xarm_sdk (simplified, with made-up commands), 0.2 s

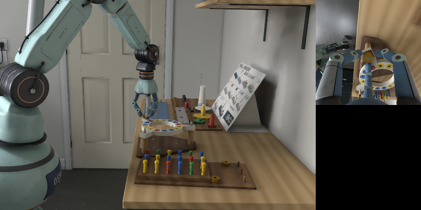R 337 325 105, 0 1 -100, 94 -34 0, 36, tips 0 -25 146, 22 13 146, -23 13 146. Base. Camera 350 -990 485, 2 97 -25, 100 -2 2
arm.set_servo_cartesian([336.9, 325.2, 104.9, -180.0, -0.4, 70.1])
arm.set_gripper_position(213)
arm.move_thumb(0.0, -25.4, 146.2)
arm.move_index(22.4, 13.0, 146.4)
arm.move_middle(-22.5, 12.9, 146.5)
base.move(0.0, 0.0, 0.0)

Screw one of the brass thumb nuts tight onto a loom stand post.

arm.set_servo_cartesian([337.0, 324.9, 104.7, -180.0, -0.4, 97.1])
arm.set_gripper_position(214)
arm.move_thumb(0.0, -25.5, 146.2)
arm.move_index(22.4, 13.8, 146.1)
arm.move_middle(-23.3, 13.0, 146.3)
base.move(0.1, 0.0, 0.0)
